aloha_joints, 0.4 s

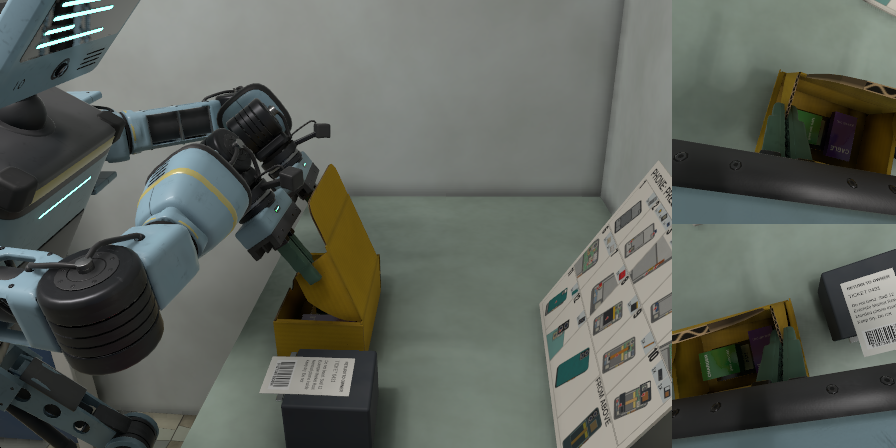R joints 122 24 -81 111 57 -99 90, 558 -70 153, 58 -6 -82, -14 -99 -2, 2. L joints 121 37 -80 115 59 -89 76, 573 128 150, 58 -3 -82, -2 -100 3, 2. Torso joints 322. Base. Camera 670 -846 577, -9 91 -41, 100 7 -6
[2.113, 0.637, -1.395, 2.004, 1.025, -1.548, 1.321, 0.02, 2.137, 0.416, -1.416, 1.937, 0.997, -1.725, 1.577, 0.02, 0.322, 0.000, 0.000, 0.000]

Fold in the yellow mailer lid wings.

[2.041, 0.689, -1.461, 2.186, 0.723, -1.529, 1.472, 0.00, 2.102, 0.425, -1.520, 2.098, 0.741, -1.755, 1.725, 0.00, 0.322, 0.000, 0.000, 0.000]
